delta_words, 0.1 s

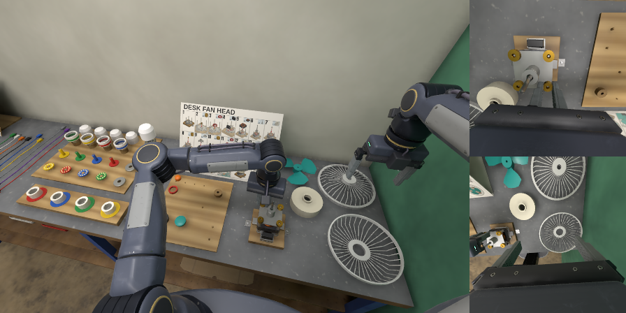R 370 429 347, 0 100 0, 98 0 -20, 110. L 96 603 377, 0 100 0, -96 0 27, 18. Base. Camera 712, 0 71 70, 100 0 0

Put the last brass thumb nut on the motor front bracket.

R right 0 tipaway 0 L down 1 cw 20 close 18 B500500500
